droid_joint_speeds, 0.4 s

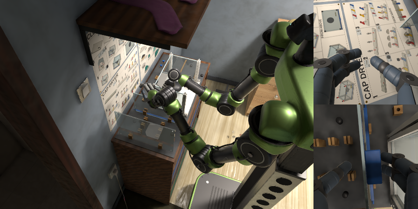R joints 7 11 99 42 -95 86, 600 -202 962, 34 0 -94, 0 -100 0, 47, tips 0 -33 145, 12 32 147, -12 31 146. L joints -26 20 114 -1 -97 -19, 638 -83 1193, 76 -60 -26, -7 32 -94, 15, tips 0 16 145, 12 -15 146, -12 -15 146. Torso joints 708. Base. Camera 253 710 2105, 23 -60 -76, -93 -36 0

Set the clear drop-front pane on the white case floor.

[0.00, 0.00, 0.00, 0.00, 0.00, 0.00, 0.67, 0.000, 0.013, 0.000, 0.000, -0.015, 0.000, 0.000, -0.012, 0.000, 0.00, 0.00, 0.00, 0.00, 0.00, 0.00, 0.89, 0.000, 0.000, 0.000, 0.000, 0.000, 0.000, 0.000, 0.000, 0.000, 0.000, 0.000, 0.000, 0.000]
